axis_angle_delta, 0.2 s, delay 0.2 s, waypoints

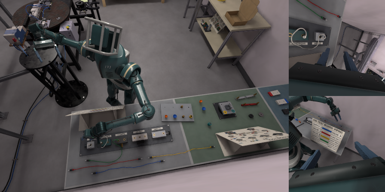R 330 -261 1361, 35 74 -58, 93 -19 32, 110. L 575 238 1112, 49 -43 -76, 53 -54 65, 45. Base. Camera 527 656 2099, -40 -27 -88, -59 81 3

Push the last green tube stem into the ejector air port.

right position: 0.0 0.0 0.0
left position: 3.1 1.0 -3.1; rotation: -0.53 0.43 0.73 26.4; gripper: 5.2
base: 0.0 0.0 0.0
